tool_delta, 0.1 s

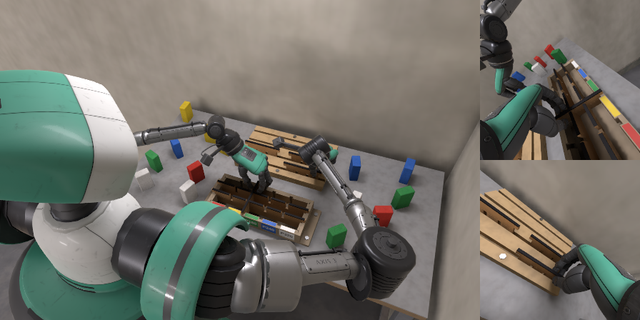R 161 824 702, 0 100 0, 43 0 90, 3, tips 15 36 125, 24 54 126, 7 55 126, -10 40 65, -22 39 60. L -23 823 651, 3 100 -4, -91 5 41, 16, tips 15 -31 125, 24 -62 126, 7 -62 125, -10 -41 58, -22 -40 53. Base. Camera 882, -6 73 68, 100 8 0

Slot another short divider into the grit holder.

R500500501500500500497t502516494i498493497m499495497r500500497l501500497 L500500495500500500503t500501500i500499500m500499500r500501506l501501503 B500500500
